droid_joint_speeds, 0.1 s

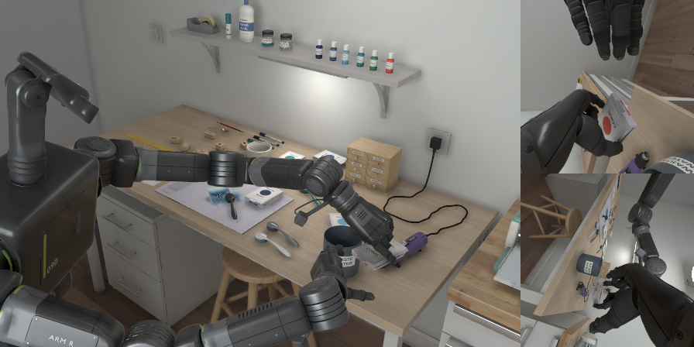R joints 79 -5 -27 45 85 -73 -132, 692 120 163, 59 64 -48, -71 70 7, 92, tips 16 -6 124, 21 100 126, 4 101 125, -13 101 122, -28 99 105. L joints 84 36 -55 73 51 -61 -26, 748 268 139, 40 38 -83, -70 72 -1, 48, tips 16 -4 125, 15 -88 126, 6 -45 63, -10 -43 56, -22 -42 51. Torso joints 141. Camera 708 -730 864, -21 85 -48, 97 23 0

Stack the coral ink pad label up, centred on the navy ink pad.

[0.00, 0.00, 0.00, -0.02, 0.01, 0.00, -0.01, 0.05, 0.000, 0.000, 0.000, 0.000, 0.000, 0.000, 0.000, 0.000, 0.000, 0.000, 0.000, 0.000, 0.000, 0.000, 0.000, -0.21, 0.60, 0.17, 0.72, 0.14, -0.23, 0.24, 0.67, 0.000, 0.000, 0.000, 0.000, 0.000, 0.000, 0.000, 0.000, 0.000, 0.000, 0.000, 0.000, 0.000, 0.000, 0.000, 0.000]
